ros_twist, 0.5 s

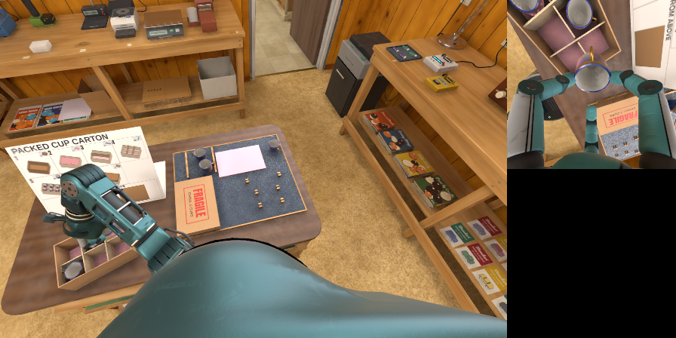R 410 352 172, 17 7 -98, 71 -70 8, 60, tips 0 -34 153, 32 19 154, -38 22 152. Base. Camera 99 -16 824, 54 -12 -83, -23 -97 0

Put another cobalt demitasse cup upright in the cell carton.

twist: {linear: {x: -0.082, y: 0.123, z: -0.036}, angular: {x: -0.39, y: 0.42, z: -0.39}}
gripper: {position: 0.045}
thumb: {thumb_x: 0.000, thumb_y: 0.000, thumb_z: 0.000}
index: {index_x: 0.000, index_y: 0.000, index_z: 0.000}
middle: {middle_x: 0.000, middle_y: 0.000, middle_z: 0.000}
cmd_vel: {linear: {x: 0.000, y: 0.000}, angular: {z: 0.000}}
